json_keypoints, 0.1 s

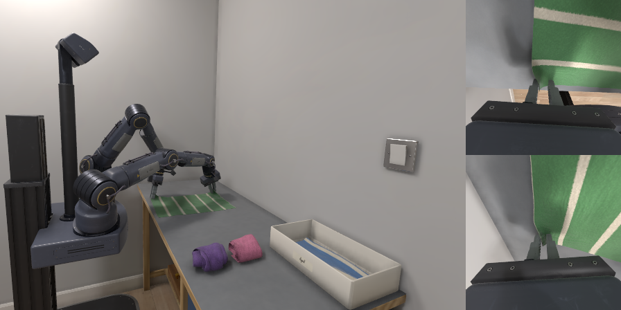R 682 205 788, 33 33 -89, -93 -6 -37, 12. L 333 224 782, -23 -6 -97, 0 -100 6, 19. Base. Camera 65 -1225 1231, 46 88 -14, 89 -46 4
{"right": {"points": [642.9, 165.7, 893.9, 696.9, 205.9, 793.3, 667.5, 204.0, 781.7]}, "left": {"points": [360.5, 230.8, 899.1, 333.3, 204.2, 783.6, 333.4, 242.9, 781.2]}, "base": [0.0, 0.0, 0.000]}

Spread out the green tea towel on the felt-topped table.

{"right": {"points": [648.3, 166.7, 895.8, 720.0, 207.4, 802.8, 660.8, 203.4, 777.7]}, "left": {"points": [361.0, 233.4, 899.2, 334.0, 198.5, 782.8, 334.2, 265.1, 781.8]}}
